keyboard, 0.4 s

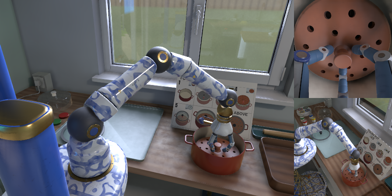R 326 640 769, 0 100 1, 86 -1 52, 42, tips 0 -29 146, 25 14 147, -25 14 146. Base. Camera 702, 0 45 89, 100 -1 0

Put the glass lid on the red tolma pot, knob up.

> a6 r58 w1 q1 z7 thumb 0 -3 0 index 2 2 0 middle -3 2 0
